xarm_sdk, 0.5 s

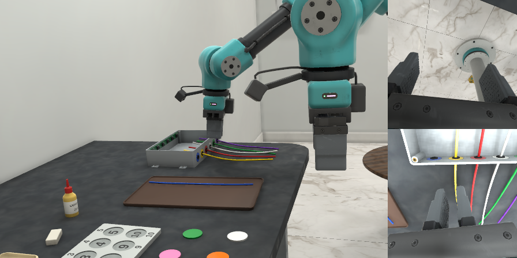R 808 -94 81, 10 0 -100, 5 -100 0, 16. L 541 409 170, 0 0 -100, 0 -100 0, 94. Camera 573 1047 350, 24 -95 -21, -97 -23 -8
right.set_servo_cartesian([808.1, -93.8, 80.6, 179.9, -5.6, 3.0])
right.set_gripper_position(141)
left.set_servo_cartesian([541.2, 408.9, 169.6, 180.0, 0.0, 0.0])
left.set_gripper_position(850)

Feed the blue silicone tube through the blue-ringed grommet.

right.set_servo_cartesian([763.0, -53.5, 127.4, 179.9, -3.6, 55.1])
right.set_gripper_position(329)
left.set_servo_cartesian([541.0, 408.9, 169.7, 180.0, -0.1, 0.0])
